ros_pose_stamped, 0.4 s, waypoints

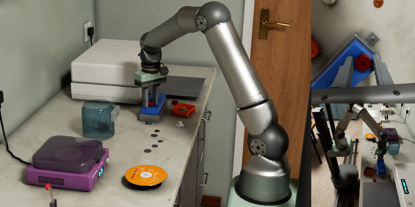R 457 -342 72, 0 0 -100, 65 76 0, 32. Camera 77 1369 752, 19 -91 -36, -98 -21 1
pose: {position: {x: 0.4572, y: -0.3420, z: 0.0719}, orientation: {x: 0.346, y: 0.938, z: -0.001, w: 0.002}}
gripper: {position: 0.0324}

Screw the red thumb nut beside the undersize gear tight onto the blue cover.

pose: {position: {x: 0.4574, y: -0.3419, z: 0.0718}, orientation: {x: -0.084, y: 0.997, z: -0.002, w: -0.001}}
